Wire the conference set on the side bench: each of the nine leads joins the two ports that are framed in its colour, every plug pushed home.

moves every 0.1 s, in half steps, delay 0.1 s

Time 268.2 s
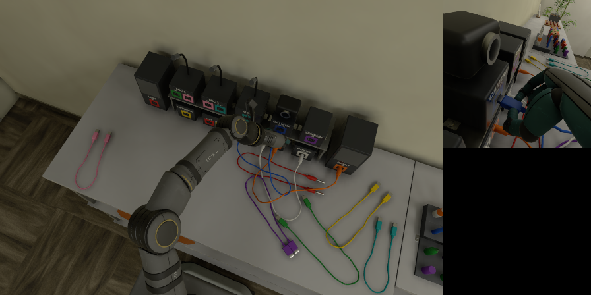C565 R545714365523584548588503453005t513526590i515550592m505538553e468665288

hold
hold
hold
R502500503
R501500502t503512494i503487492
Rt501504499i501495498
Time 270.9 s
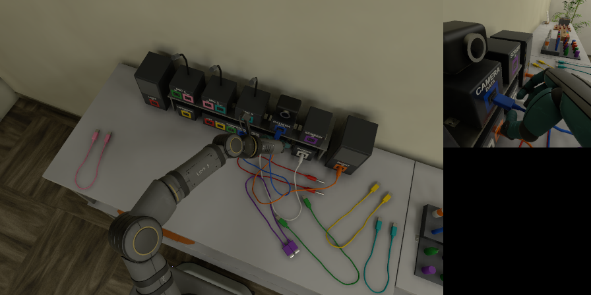C565 R543714362526572564592500462012t514522590i514557592m505536562e457662282

R502500499
Rt500502501i500497500
Rt501504501i501495500
R503500500i501495500
Ri501495500
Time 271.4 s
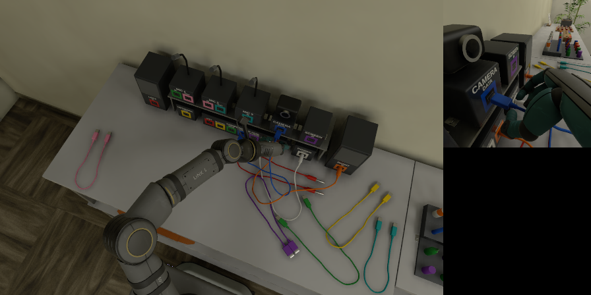C565 R543714362527570566593500462008t514525591i515554592m505536562e456663282

Rt500502500i500495500
Ri500495500
Rt500502500i501495500
Rt500502500
Rt500504500i500500499
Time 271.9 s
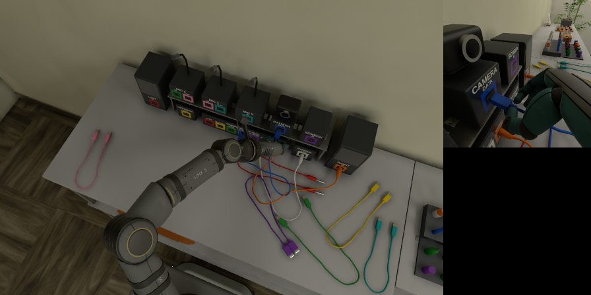C565 R543714362527571566593500462002t515528591i516548592m505536562e456663282

Rt500502498i500496498
Rt500507496i501492496m500500498
Rt501510494i502488493m500500497
Rt502512494i503487493
Rm500500497
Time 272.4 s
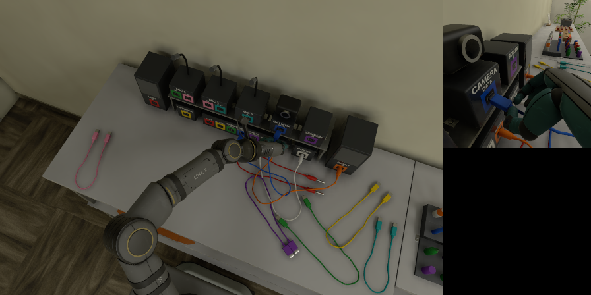C565 R543714362527571565592500462001t515528591i516547592m505536560e456663282

Rt501512493m500500497
Rt502513493i503487492
Rm500500497
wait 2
R503498500m500500498
R506496501
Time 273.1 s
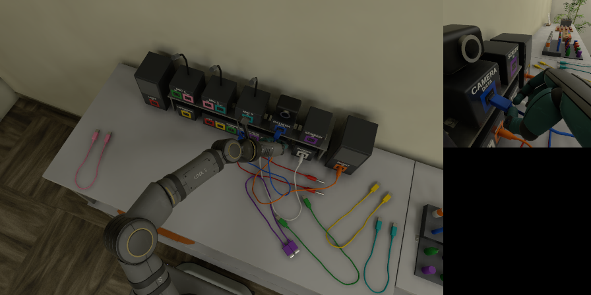C565 R543714362527570566592500462001t514528591i515547592m506537555e457663282

R505496504
R506498508
R504500512m500501499
R504502515
R503500518
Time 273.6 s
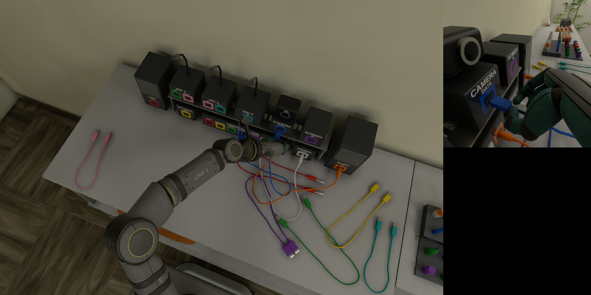C565 R544714362527571565592500462001t513529591i515547593m506537553e457663283

R503502520
R504500522
R505502524
hold
hold
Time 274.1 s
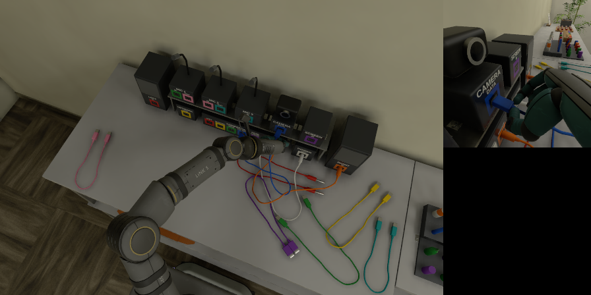C565 R544714364527571565592500462001t512529590i515548593m506538553e458664284

hold
R503504518
R503504520
R504504522
R502504523
R502504523
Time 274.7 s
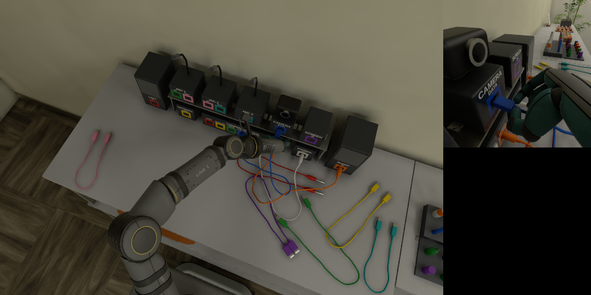C565 R545714364528571565592500461001t511529589i515549593m506538553e458664284

hold
R501504514t505507498i502489494m500500502
R499502506t505500501i501497497m500500505
R499502496t505496502i500504498m500499509
R500500490t505495502i500505498
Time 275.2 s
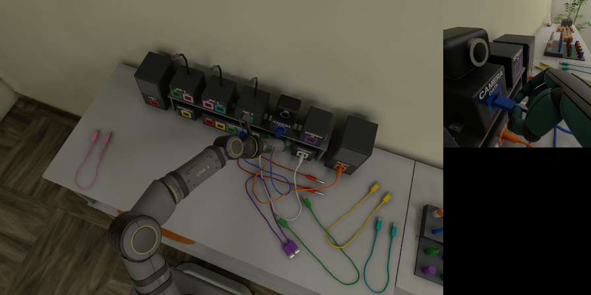C565 R545714364527570566593500462001t511530588i515550592m506537557e458664284

R500500490t504494502
R501498492t503494502
R500498493t502497501
R501496494t499496500i499503500
R499492496t498496500i499504501
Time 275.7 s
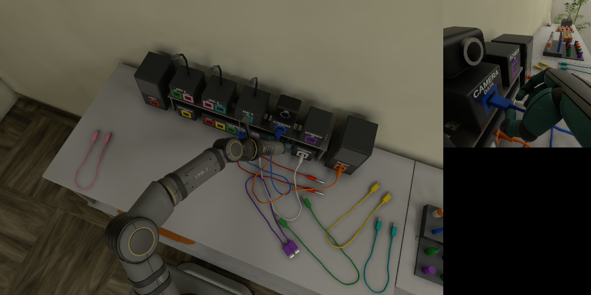C565 R544714363527570566593500462010t516523591i515555591m506536562e457663282

R500488493t498498500
R495480484t499496500i499505500
R491470472
R483460453e486464448
R477456440
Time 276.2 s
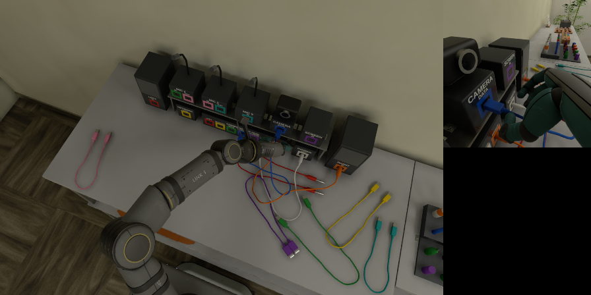C565 R542708358527570566593500462018t514518591i514561591m506537562e455659277

R479462441t500499500
R483472453
R491486474
R496494488
hold
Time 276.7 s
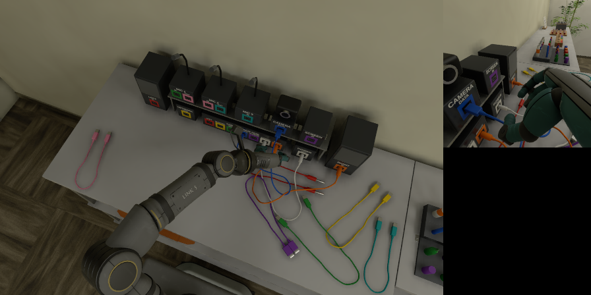C565 R538703349527570566593500462019t514517591i514562591m506537562e452654267

hold
R503500500
hold
Rt500498503i499503505
Rt500491510i498512511
Rt500481513i499521512
Rt501476509i500523507
Rt499481503i501514502
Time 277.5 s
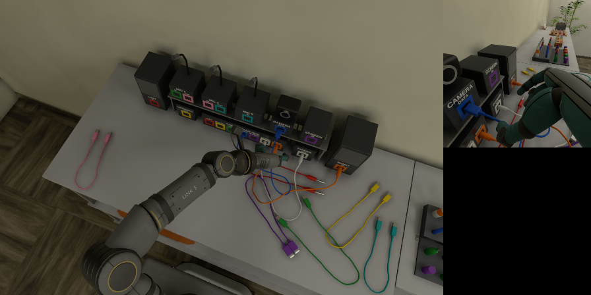C565 R538703349527571566593500462047t514500603i512583604m506537562e452654267

Ri501506500
hold
hold
hold
R509500498494492502500t500510501i500491501
R518502497490482503500t500515501i500486501
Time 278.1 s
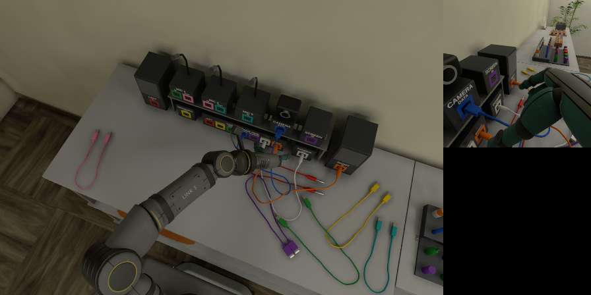C565 R539703349526571565593499463057t513492603i513587604m506537562e453654267

R531506492480464507500t500516501i500485501
R542510489472450509500t500514500i500487500
R550510487465440506500t500514500i500487500
R554506489462436503500t500504500i500498500
R553502491462434499500t500509499i500492499m500500499
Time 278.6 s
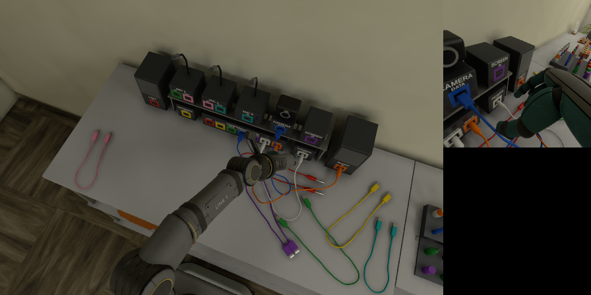C565 R547706346500585552600500499025t513513604i513566605m506537562e474645260

R552504489461432494500t500501500i500496500m500500501e562502509
R549516489463432490500t500503500e544512529
R550530490462432486500t500502500i500497500m500500501e537518543
R548550491464432482500t500511498i501489498m500500498e536524548
R547566490466432478500t500500501i500499500m499500500e532532556
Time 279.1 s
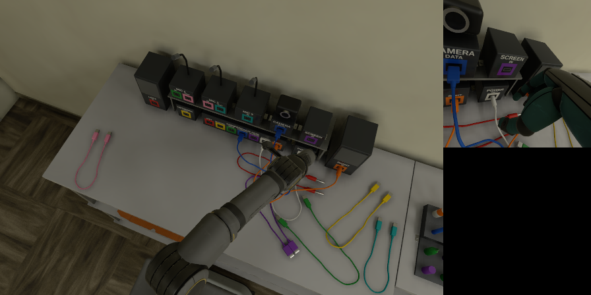C565 R557711343488597521587500549017t513518604i513559605m506536562e485647266

R547580490469432475500t500499501i500503501e523540565
R548584491471432471500m500500501e518552574
R554580499475434469500e516564582
R557572510480438470500e516578585
R550554517486452475500e513578575
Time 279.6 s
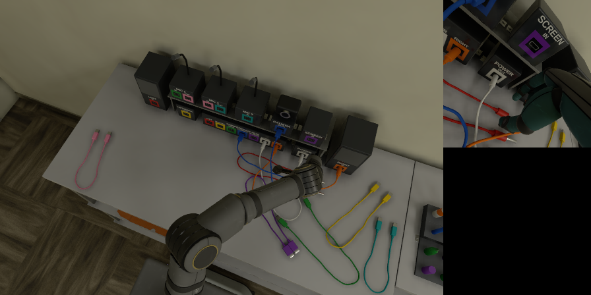C565 R569729341505600497552500585019t513518605i513562606m505536562e490660283

R540536520491466482500e510568557
R522518513496480488500e505542534
hold
hold
hold
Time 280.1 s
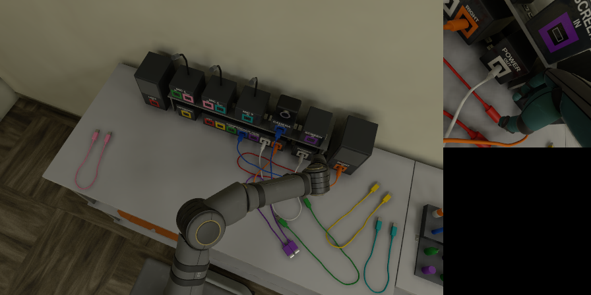C565 R575734344514599495537500593019t513517605i513562606m505536562e491669290

hold
hold
hold
R498500501
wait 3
R499510498500502500500t500504500i500496500
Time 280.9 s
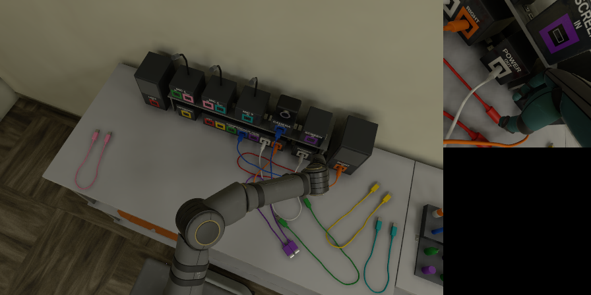C565 R574734344514599495538500593019t513517605i513562606m505536562e491669290

R499522498t500505499i500495499e496514511
R499538498498504501500t500509498i500491498m500500498e493526518
R500546500500504500500t500503499i500497499m499500500e492534523
R500544500500504500500t500505499i500495499m500500499e493532520
R500536500t500497501i500503501m500500501e495526516
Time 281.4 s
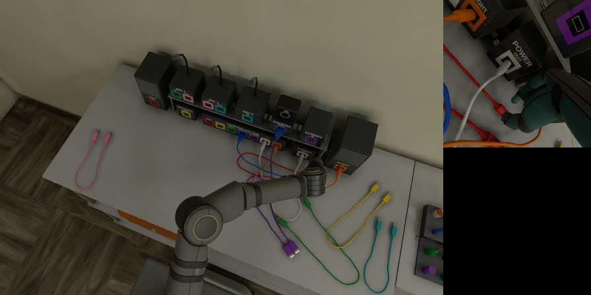C565 R574741344514599494540500592008t513524603i513555604m505536561e490674294

R500524500
R500514500
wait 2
R502500499
Rt500505500i500496500
hold
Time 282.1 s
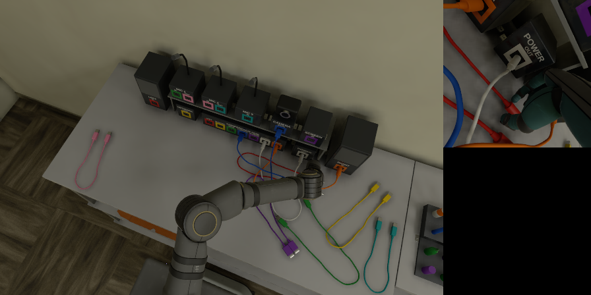C565 R574745344514599494540500592013t513522604i513558605m505536562e489676295

Rt500505500i500495500
Rt500504500i500495500
Rt500504500i500495500
Rt499504500i500495500
Rt500501499i500498499
